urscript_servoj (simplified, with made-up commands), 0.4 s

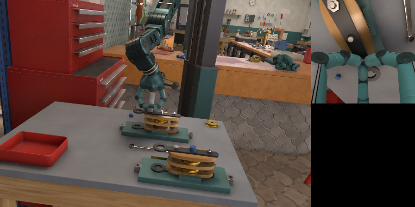R joints -59 51 29 28 -109 45, 288 445 940, 0 0 -100, 96 28 0, 8, tips 0 -12 136, 11 6 135, -11 6 136. Torso joints 801. Base. Camera 544 1287 1277, -29 -90 -33, -96 28 10
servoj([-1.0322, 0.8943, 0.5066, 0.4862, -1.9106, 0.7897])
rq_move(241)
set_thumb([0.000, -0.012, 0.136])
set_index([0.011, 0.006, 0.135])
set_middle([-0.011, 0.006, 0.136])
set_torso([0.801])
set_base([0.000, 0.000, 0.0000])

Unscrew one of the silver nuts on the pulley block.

servoj([-1.0400, 0.9232, 0.4417, 0.4451, -1.9092, 0.7064])
rq_move(255)
set_thumb([0.000, -0.005, 0.131])
set_index([0.002, 0.001, 0.128])
set_middle([-0.002, 0.001, 0.130])
set_base([0.000, 0.000, 0.0002])
